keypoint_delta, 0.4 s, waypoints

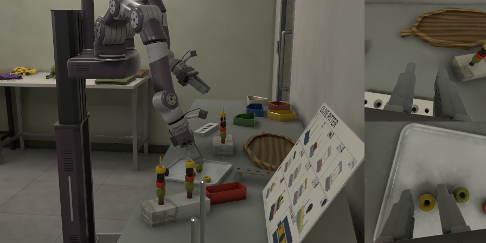R 52 457 1346, 47 88 1, 2 0 -100, 33. L 94 297 1774, 74 57 -34, -42 1 -91, 28. Base. Camera 1347, 0 24 97, 100 0 0

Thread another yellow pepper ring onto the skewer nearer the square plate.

R500508500500500498499500498 L500500500 B500500500
